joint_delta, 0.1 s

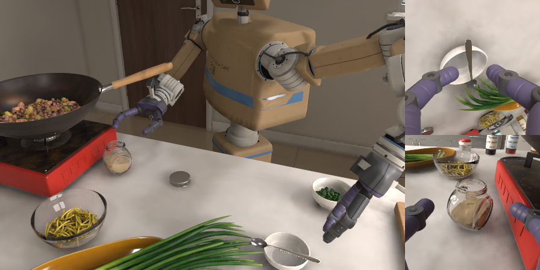R joints 49 -6 -72 96 17 -48 122, 465 188 87, 71 69 -14, 69 -72 0, 78, tips 0 -48 146, 0 47 147. L joints 44 124 -54 81 -53 43 -64, 243 704 91, 54 -6 -84, 65 66 37, 28, tips 0 22 146, 0 -22 147. Torso joints 410. Camera 617 1011 514, -35 -80 -48, -91 40 0

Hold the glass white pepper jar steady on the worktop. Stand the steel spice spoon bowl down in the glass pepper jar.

R579526425500503483613499t500499500i500500500 L500500500500500500500501t500500500i500500500
